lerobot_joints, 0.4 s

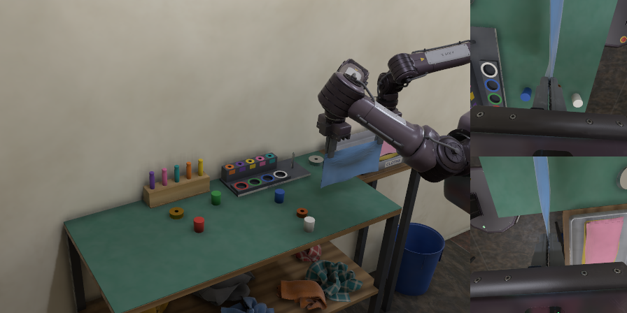R joints 123 2 -114 86 -70 34 81, 482 36 184, 2 0 -100, 100 3 2, 3. L joints 133 45 -127 107 -77 25 57, 475 247 184, 2 1 -100, -100 -3 -2, 2. Torso joints 663. Base. Camera -758 1285 1038, 76 -43 -49, -47 -88 4
{"right_j1.pos": 123.3, "right_j2.pos": 2.3, "right_j3.pos": -113.6, "right_j4.pos": 85.7, "right_j5.pos": -70.0, "right_j6.pos": 33.6, "right_j7.pos": 80.8, "right_grip.pos": 2, "left_j1.pos": 133.1, "left_j2.pos": 45.3, "left_j3.pos": -127.1, "left_j4.pos": 106.7, "left_j5.pos": -77.3, "left_j6.pos": 25.2, "left_j7.pos": 56.7, "left_grip.pos": 2, "t1.pos": 663.3, "forward.pos": 0.0, "left.pos": 0.0, "turn_left.pos": 0.0}

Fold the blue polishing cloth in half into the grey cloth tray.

{"right_j1.pos": 125.6, "right_j2.pos": 12.6, "right_j3.pos": -116.1, "right_j4.pos": 92.8, "right_j5.pos": -69.8, "right_j6.pos": 30.9, "right_j7.pos": 76.5, "right_grip.pos": 0, "left_j1.pos": 129.6, "left_j2.pos": 36.2, "left_j3.pos": -121.7, "left_j4.pos": 104.4, "left_j5.pos": -75.3, "left_j6.pos": 25.8, "left_j7.pos": 65.0, "left_grip.pos": 0, "t1.pos": 664.0, "forward.pos": 0.0, "left.pos": 0.1, "turn_left.pos": 0.0}
